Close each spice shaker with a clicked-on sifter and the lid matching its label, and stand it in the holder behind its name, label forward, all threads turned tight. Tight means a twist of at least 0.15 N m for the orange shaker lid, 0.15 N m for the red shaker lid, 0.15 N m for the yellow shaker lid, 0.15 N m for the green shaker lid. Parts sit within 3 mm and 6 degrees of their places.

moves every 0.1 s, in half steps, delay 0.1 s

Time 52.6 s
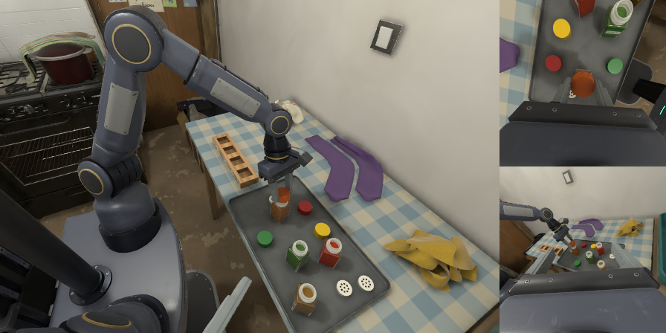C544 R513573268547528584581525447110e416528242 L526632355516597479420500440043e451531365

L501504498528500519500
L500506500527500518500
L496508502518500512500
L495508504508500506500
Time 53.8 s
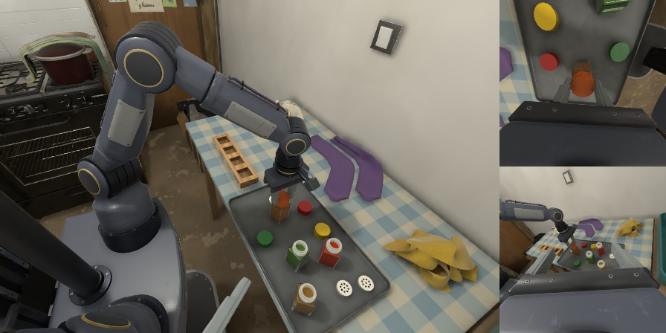C544 R513573267547528584581525447110e416528242 L525636355500600500408500462043e459535354

L497510501500608500500
L497512501500610500500
L497512501500608500500
L497512501500606500500
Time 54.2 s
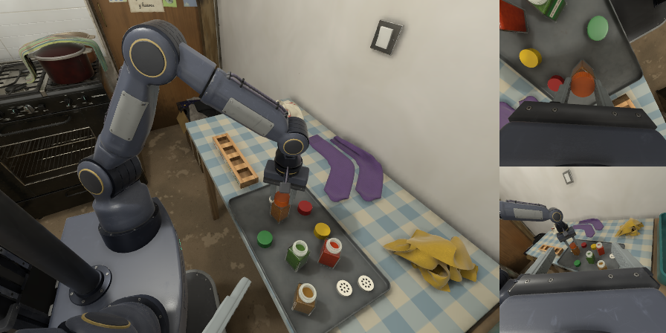C544 R512573267547528584581525447110e416528242 L525636355500600500407500537043e459536361

L497512501500608500500
L499512502500610500500
L499512502500612500500
L499512502500610500500
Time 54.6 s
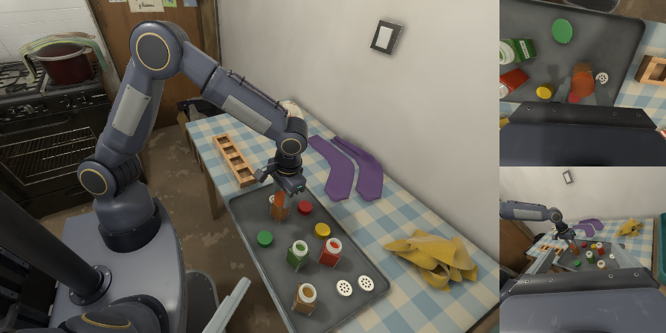C544 R512573267547528584581525447110e416528242 L525636355500600500461500592043e459537368

L499512502500608500500
L499512502500608500500
L499512502500608500500
L499512502500606500500
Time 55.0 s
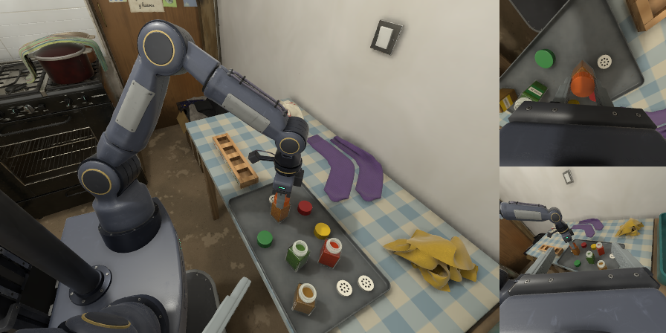C544 R512573267547528584581525447110e416528242 L525636356500600500537500593043e460539375

L499512502500608500500
L499512502500612500500
L499512502500610500500
L500512500500608500500
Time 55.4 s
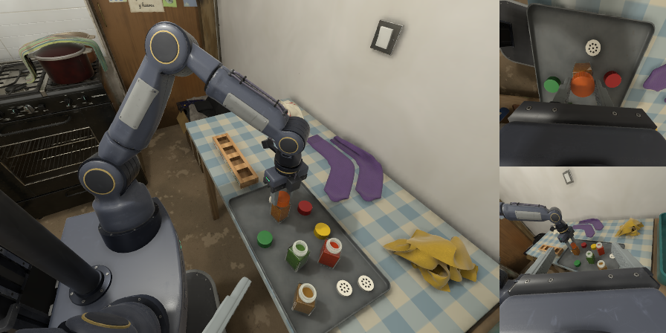C544 R512573267547528584581525447110e416528242 L525636356500600500592500540043e460542381

L500512500500610500500
L500512500500608500500
L498512499500606500500
L498512499500604500500
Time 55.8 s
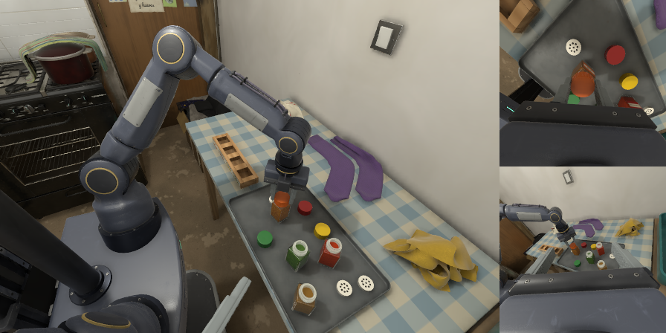C544 R512573267547528584581525447110e416528242 L526636356500600500593500462043e462545386

L498512499500592500500
L497512501500572500500
L497510501500542500500
hold
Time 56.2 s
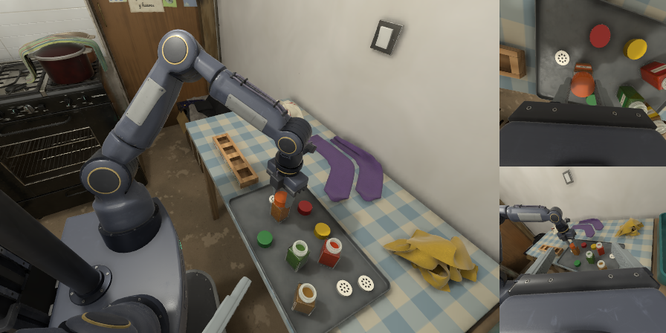C544 R513573267547528584581525447110e416528242 L526636356500600500556500417043e462548391

hold
hold
L497496501
L496478502500500500500
L493454510501492498500
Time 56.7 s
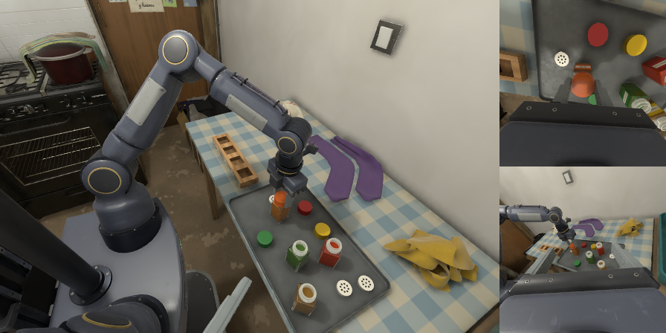C544 R513573267547528584581525447110e416528242 L526636356500600500553500415043e462548391

L486440522501478498500
L463452555501446498500
L442472591504412498500
L430488612505392496500
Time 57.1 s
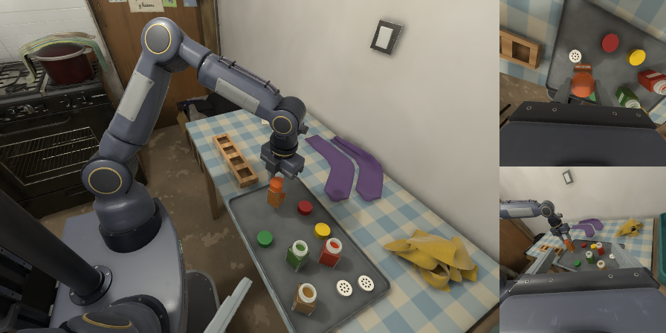C544 R513573267547528584581525447110e416528242 L520626364501600501575500434043e454542392

L426496619503386495500
L423498622504384493500
L423498622504382493500
L426498619504384491500
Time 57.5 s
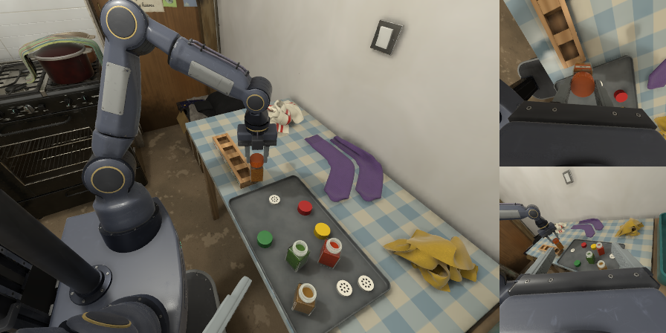C544 R513573268547528584581525447110e416528242 L505625389502600505599497512043e435534393

L426498619504384491500
L426498619502384489500
L426498619502384487500
L425498616502386487500
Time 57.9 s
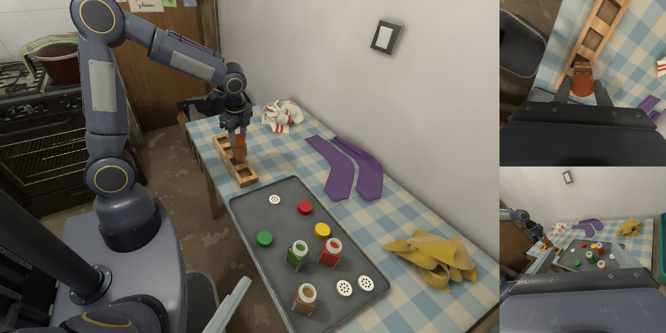C544 R513573268547528584581525447110e416528242 L490626415504600509555490583043e422530392

L424496618503386485500
L438498600502404487500
L447498583501420488500
L467498553500448493500
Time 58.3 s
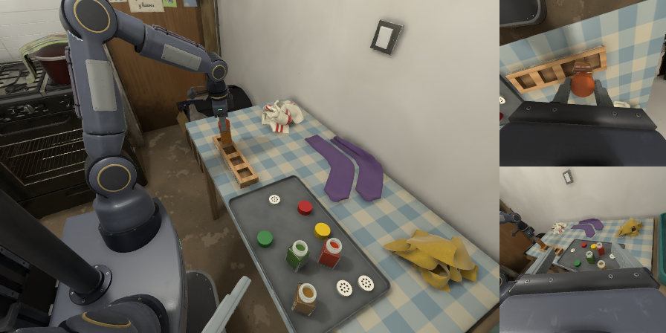C544 R512573268547528584581525447110e416528242 L475625438505599513481488597043e416529391

L482496527502472497500
hold
L497498501
hold
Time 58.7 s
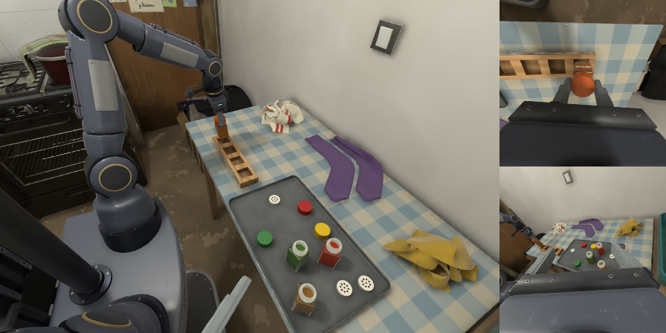C544 R513573268547528584581525447110e416528242 L472625444505599515462488592043e416530391

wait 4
L501498498
hold
hold
L499498497
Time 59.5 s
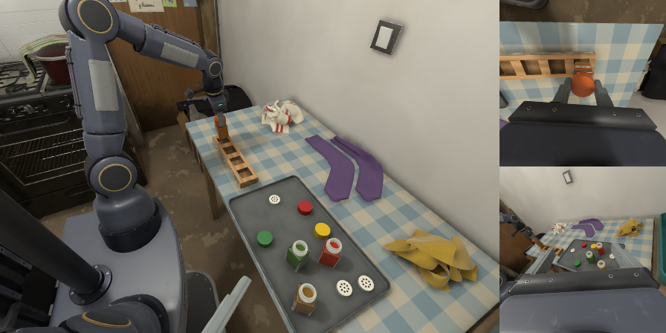C544 R513573268547528584581525447110e416528242 L472625443505599515463488592043e416530392

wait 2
L498508499499496497500
L498518499499494497500
L498518499
L498512499
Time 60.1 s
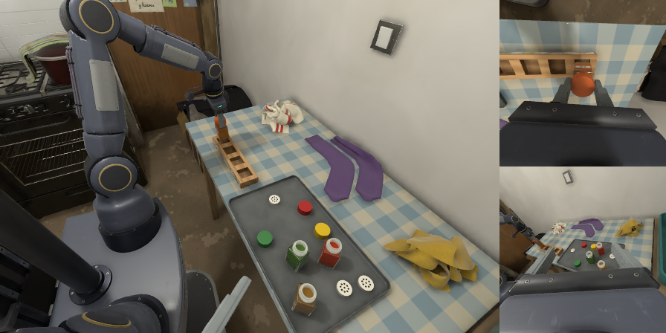C544 R513573268547528584581525447110e416528242 L472628443506599515461489591043e416530392

L498506496
hold
L499498494
L499500494499500502500
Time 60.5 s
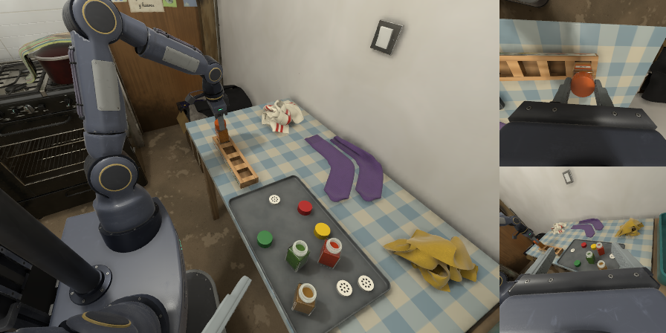C544 R513573268547528584581525447110e416528242 L472630443505599515460489591043e417530392

L498500499493500503500
L502500508485500504500
L503502514482500505500
L504506512484500506500
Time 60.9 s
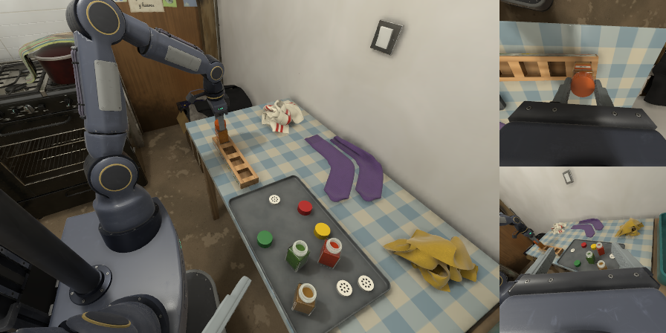C544 R512573268547528584581525447110e416528242 L472630443503599510460492592043e419531394

L503508509488500504500
L503510507
L499506502497500501500
L499500502500500500500
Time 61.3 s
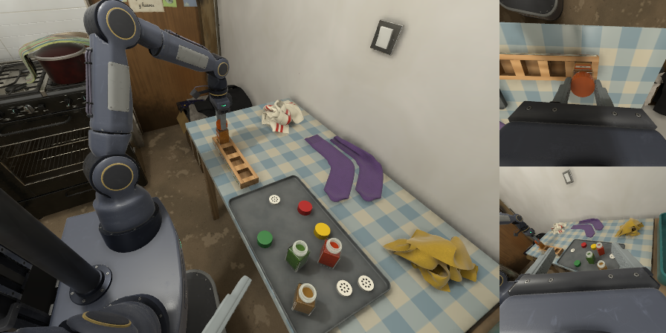C544 R513573268547528584581525447110e416528242 L473632446500600500461500592043e423534399

hold
hold
L498506499
L498512499e499506509
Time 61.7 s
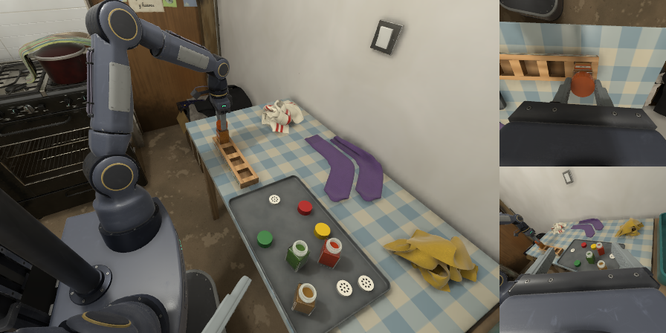C544 R513573268547528584581525447110e416528242 L473632446500600500461500592043e424535399

L498512499
L498504499500500500514
L498500499
hold
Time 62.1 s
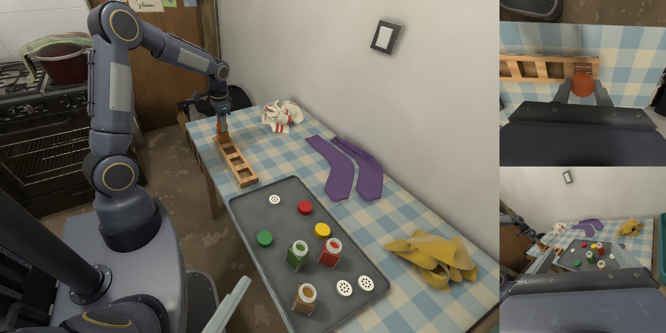C544 R513573268547528584581525447110e416528242 L473635446500600500461500592043e424536400

hold
hold
hold
L499498497500496500500
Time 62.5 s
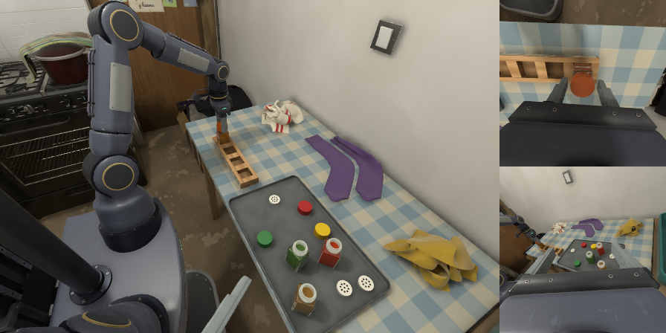C544 R513573268547528584581525447110e416528242 L473635446500600500461500592057e424536400

L499498497500474500500
L499498497500446500500
L498500499500418500500
L500500500500400500500
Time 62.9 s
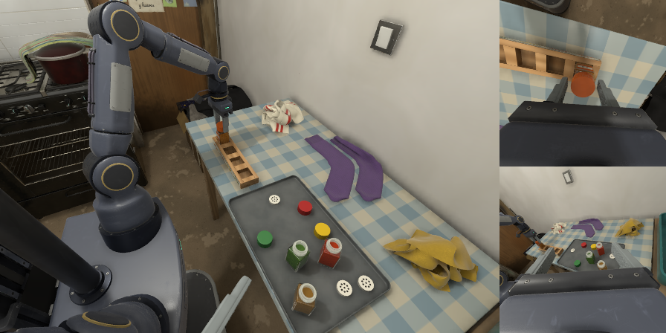C544 R513573268547528584581525447110e416528242 L473635446500600500438500578057e424535400

L501498498500394500500
L501498498500390500500
L499498497500390500500
L498498499500392500500
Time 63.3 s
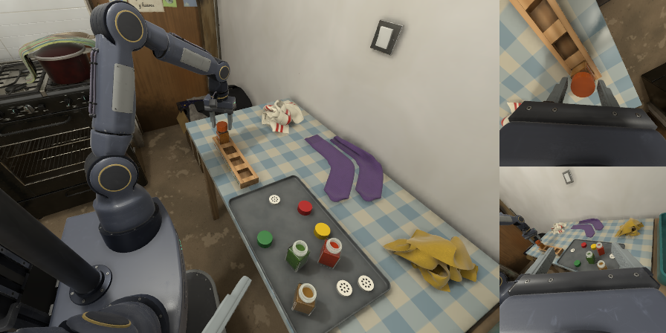C544 R513573268547528584581525447110e416528242 L473635446500600500401500511057e427535398

L500498500500394500500
L500500500500394500500
L500500500500390500500
L498498499500394500500
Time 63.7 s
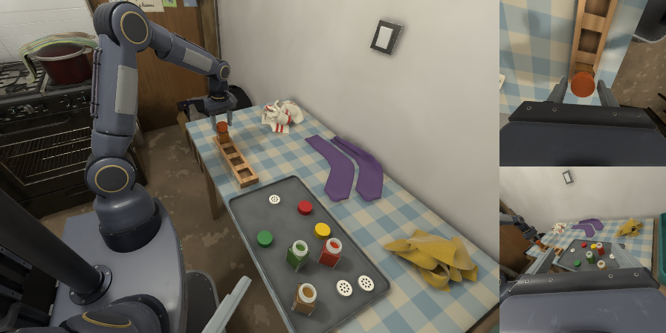C544 R513573268547528584581525447110e416528242 L473635446500600499422500437057e430534396

L498498499502412501500
L498498499502436501460
L498498499500466500460
L500498500501488498460
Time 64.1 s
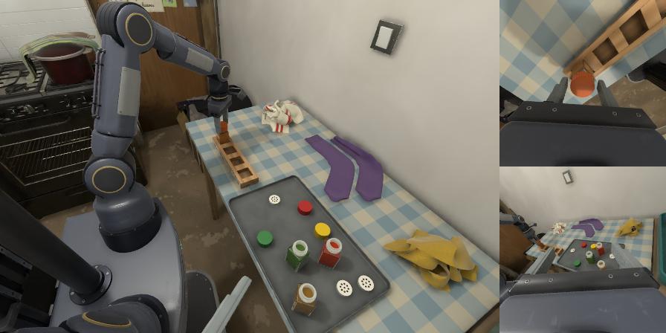C544 R513573268547528584581525447110e416528242 L473635446500600500469500405057e433534394

L498500499500498500500
L498500499500500500460
L498498499500500500460
L498500499500504500490
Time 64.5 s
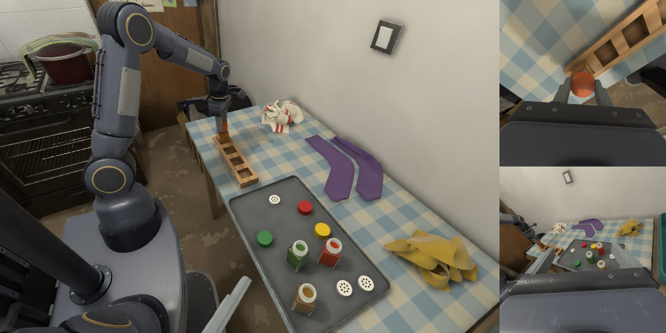C544 R513573268547528584581525447110e416528242 L473635446500600500471500404043e433534394

L498502499500526500490
L498506499500554500490
L499508497500580500500
L498512499500600500500
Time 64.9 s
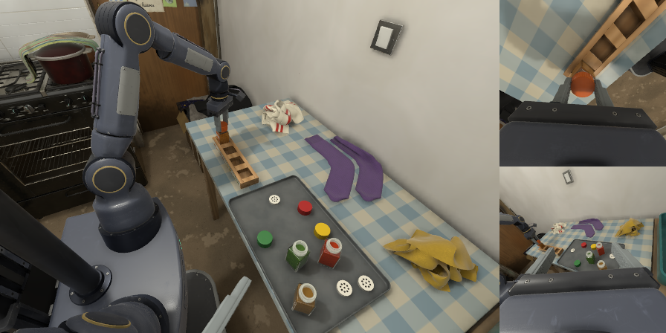C544 R512573267547528584581525447110e416528242 L473635446500600500447500415043e432534394

L498512499500608500500
L498512499500612500500
L498512499500608500500
L498512499500610500500
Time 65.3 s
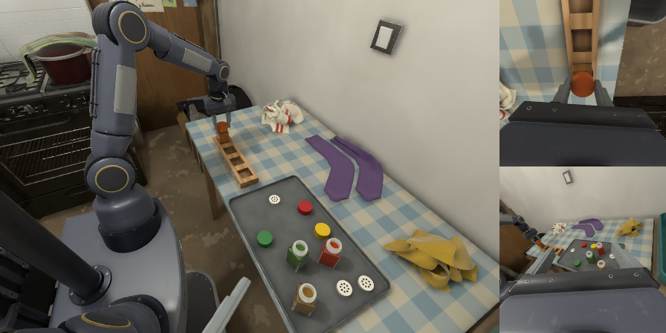C544 R512573267547528584581525447110e416528242 L473635446500600500403500477043e429534397

L498512499500608500500
L498512499500610500500
L498512499500610500500
L498512499500612500500
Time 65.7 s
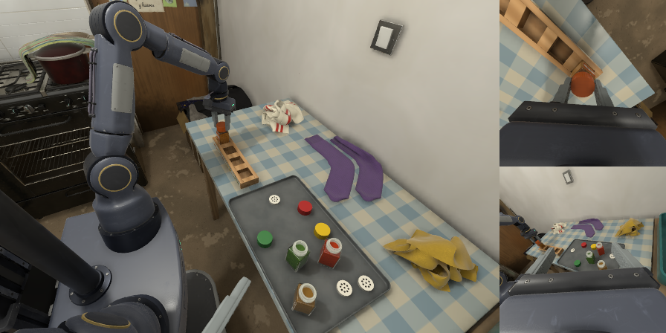C544 R512573267547528584581525447110e416528242 L473635446500600500414500552043e426535399

L498512499500612500500
L498512499500610500500
L500512500500612500500
L500512500500610500500
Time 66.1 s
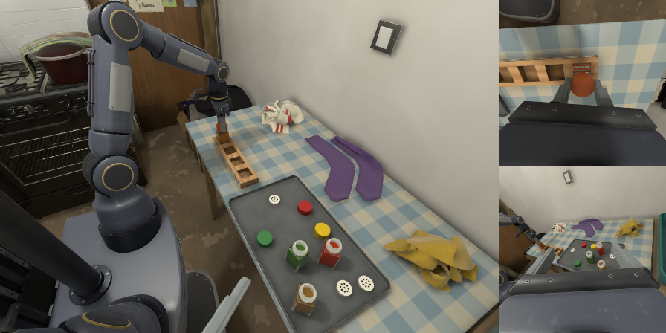C544 R512573267547528584581525447110e416528242 L473635446500600500478500598043e424536401

L500512500500608500500
L500512500500608500500
L500512500500610500500
L500512500500610500500e486510517
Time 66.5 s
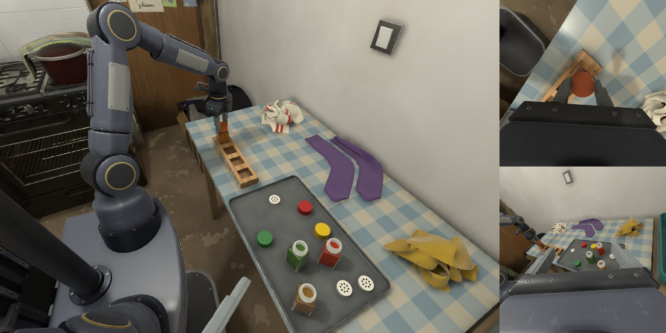C544 R512573267547528584581525447110e416528242 L473635446500600500554500584043e422537403

L500512500500610500500
L501512498500610500500
L501512498500598500500
L501512498500586500500
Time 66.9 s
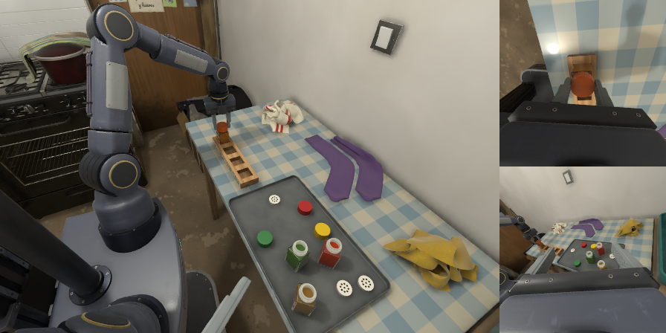C544 R512573267547528584581525447110e416528242 L473635446500600500598500522043e419538405

L499512497500568500500
L498512499500550500500
L498512499500530500500
hold
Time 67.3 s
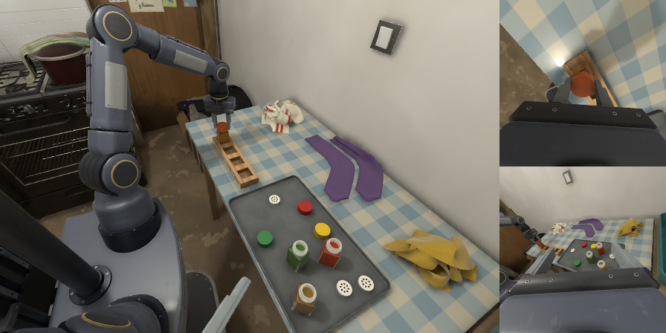C544 R512573267547528584581525447110e416528242 L473635446500600500598500480043e418539406

hold
L498506499500502500510
L498502499500502500514
L498500499
hold
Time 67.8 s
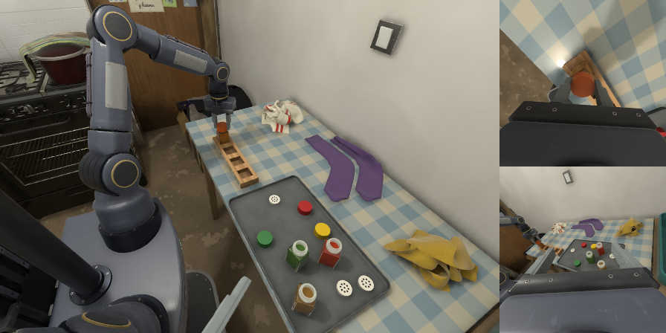C544 R513573268547528584581525447110e416528242 L473635446500600500597500477043e418539406

hold
hold
hold
L499496497
L499488497
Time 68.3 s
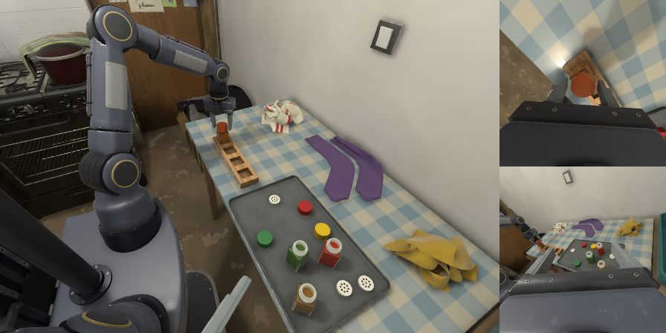C544 R513573268547528584581525447110e416528242 L473636446500600500597500477057e418539406

L503476495501502498500
L513462480503508495500
L527456460507514490500
L544468433509522482500
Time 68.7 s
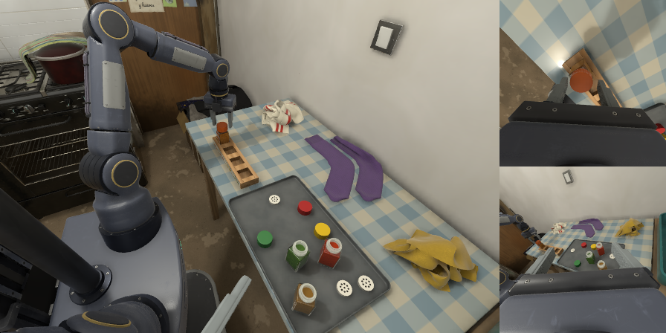C544 R513573268547528584581525447110e416528242 L474631445502600501597499474057e416537404

L560482410514528476500
L565492402518532476500
L569494397521534476500
L568496401521532476500
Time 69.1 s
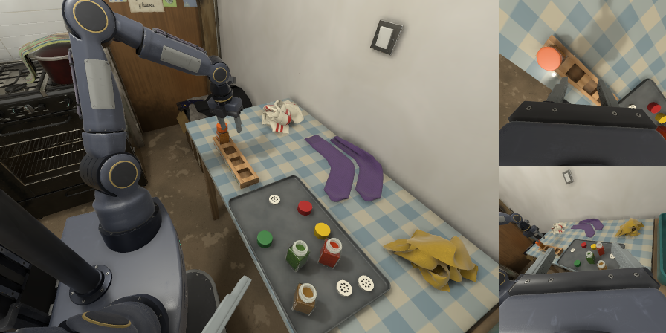C544 R512573268547528584581525447110e416528242 L486627428518598509589488455057e413532395

L568496401523530477493
L569498397524530478500
L567502400524530478500
L562520407525528481500
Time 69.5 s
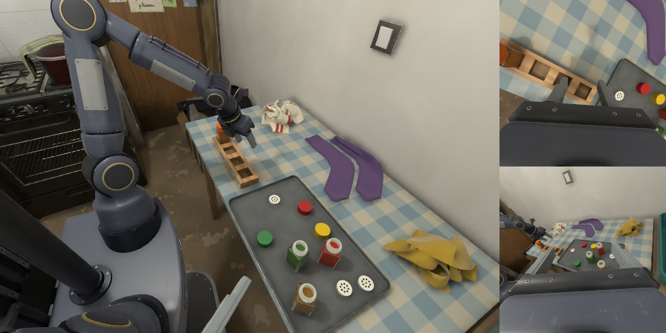C544 R513573268547528584581525447110e416528242 L501626406537591520573485434057e414530392

L561538408527526482500e582510499
L558554413526524483500e608514490
L557562415526524483500e627528486
L552562426524520485500
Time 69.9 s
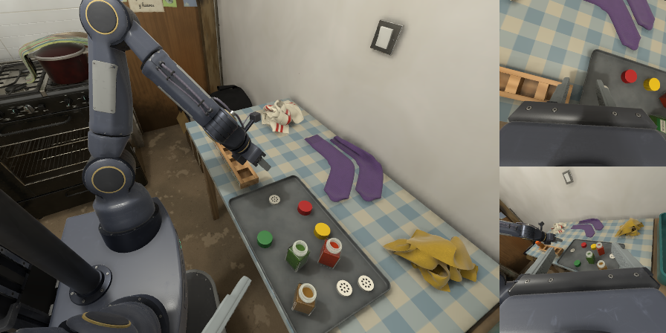C544 R513573268547528584581525447110e416528242 L514633387552581527557490418050e431532391

L545554436522516486500
L533540450516512487500
L518522469510506492500
L508508488
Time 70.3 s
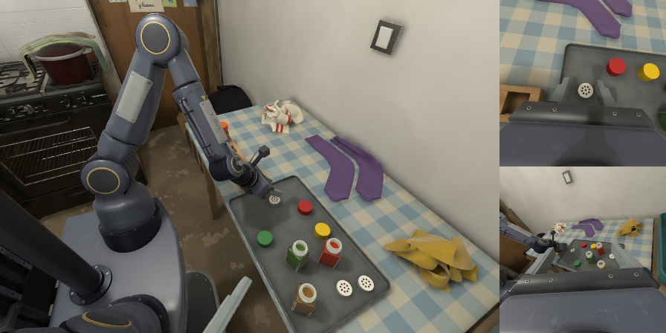C544 R513573267547528584581525447110e416528242 L523645373563571532546499411050e455541389

L501502498501502498500
hold
L497500501500500500500
hold
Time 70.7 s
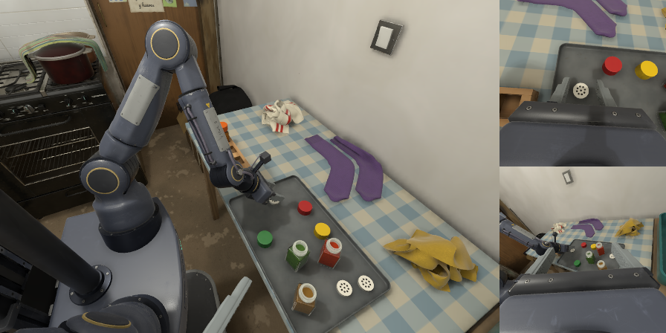C544 R513573267547528584581525447110e416528242 L525647371565569532544500410050e457542388

hold
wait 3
L497498501
L496498502
hold
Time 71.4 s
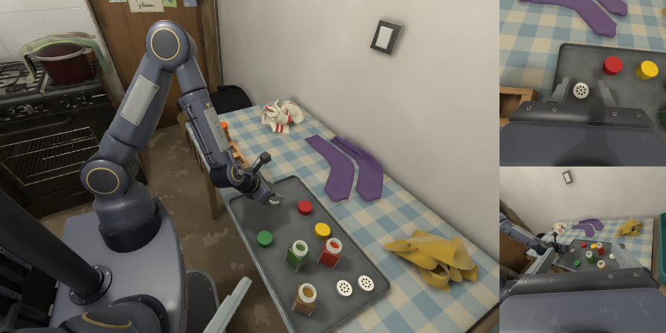C544 R513573267547528584581525447110e416528242 L524647371564569532545500411050e458543388

hold
hold
L497520501
L497540501
L499542502
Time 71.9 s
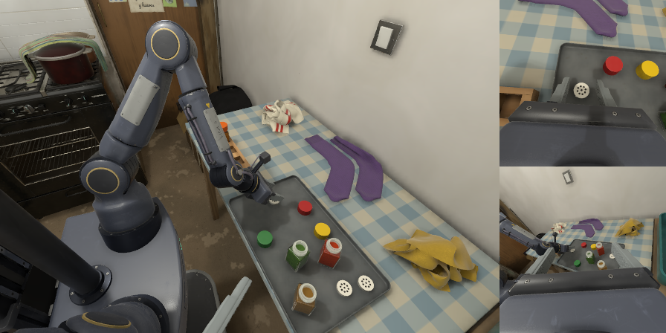C544 R513573267547528584581525447110e416528242 L524648372564569532545500411050e458543388

L499530502500500500460
L497518501500500500460
L497508501500500500460
hold
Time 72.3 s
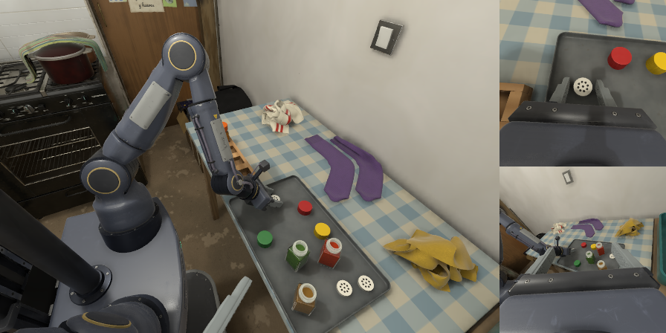C544 R513573268547528584581525447110e416528242 L524655372564570532545500411050e464549389

hold
L498498499500500500460
hold
hold
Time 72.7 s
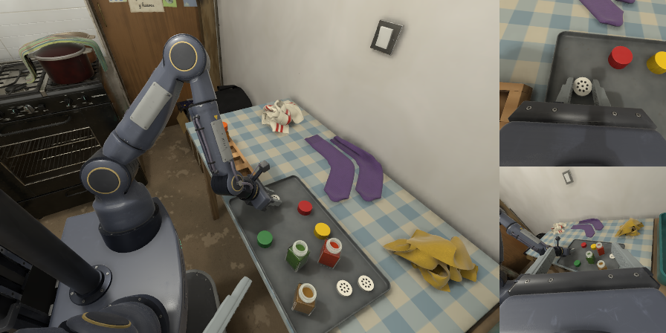C544 R513573267547528584581525447110e416528242 L524656372564570532545500411036e464549389

hold
L497490501
L499476497501502498500
L506450477499508497500
L515426452499514497500
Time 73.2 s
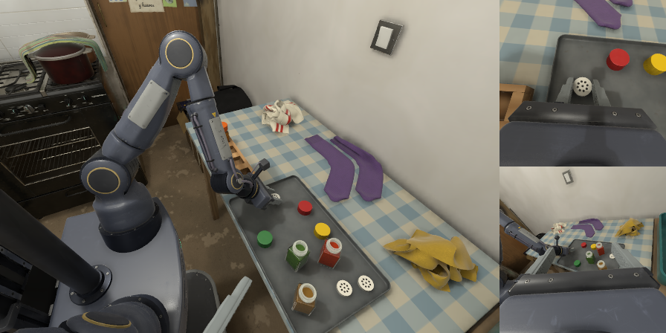C544 R513573268547528584581525447110e416528242 L524652371565569532544500410035e463547389

L527412420501524496500
L537412395500532493500
L540424382499536490500
L539440380501536488500
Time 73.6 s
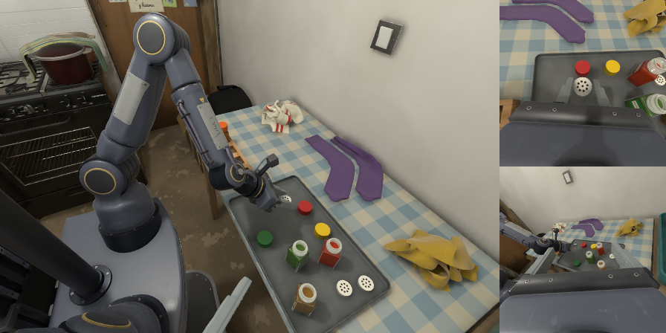C544 R513573267547528584581525447110e416528242 L531635353572567519526499404035e455538383

L540460382502534487500e527508474
L537476390503532485500
L529490409502526487500
L522494428502522489500
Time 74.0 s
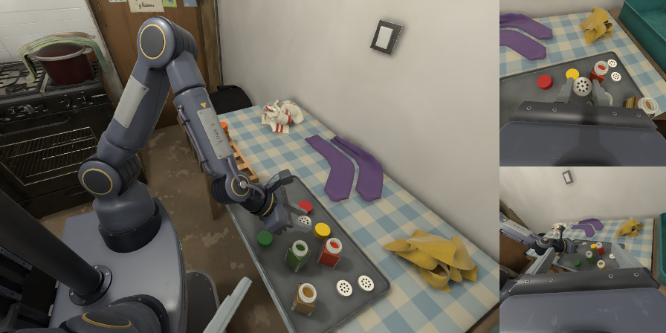C544 R513573267547528584581525447110e416528242 L539628329580559502503499400035e459539377

L512496457502514494500
L505498482501506496500
hold
L498500499
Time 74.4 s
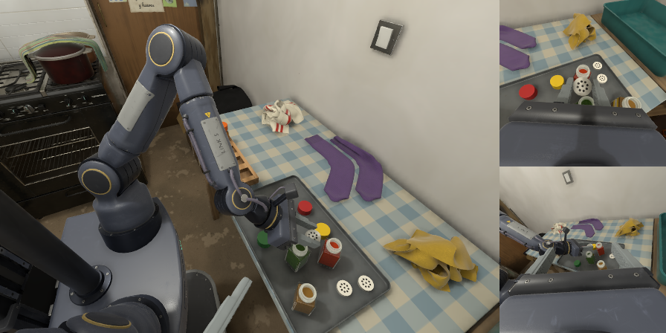C544 R513573267547528584581525447110e416528242 L542627321583556495494500400035e464541373

hold
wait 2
L514500500500500493500
L530502498498500484500
L542504499498500484500
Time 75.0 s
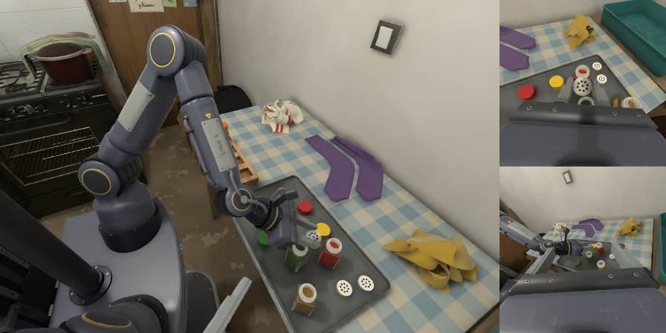C544 R513573267547528584581525447110e416528242 L543627321584554495494500400035e465542373

L540506501498500489500
L534506499500500493500
L527508499
L520508499
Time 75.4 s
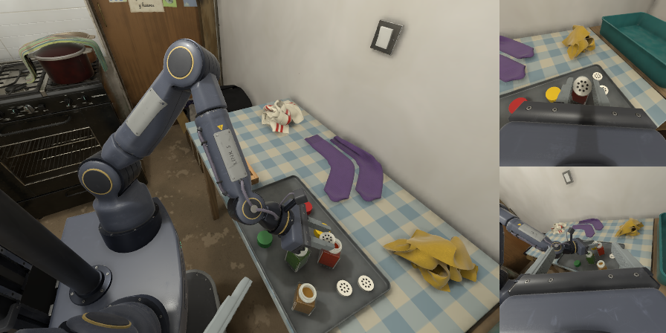C544 R513573267547528584581525447110e416528242 L552629321588547495494500400035e471548373

L514508500
L508504498
L506502499
L504500501
